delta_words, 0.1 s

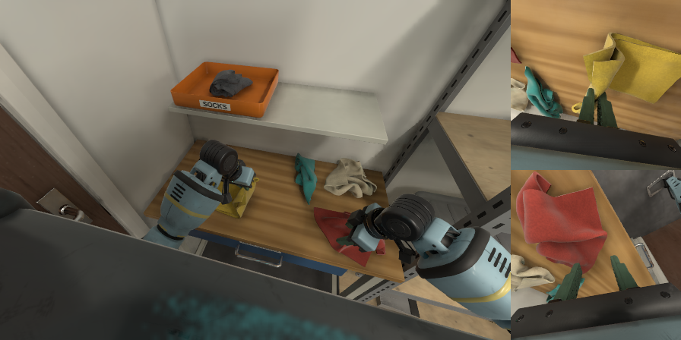R 261 554 267, -18 94 29, -63 12 -77, 50. L -36 538 426, 26 92 29, -92 14 38, 7. Base. Head 15 47. Camera 1443, 0 73 68, 100 0 0

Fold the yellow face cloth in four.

R right 0 L left 19 away 7 tipnear 1 tipright 3 close 1
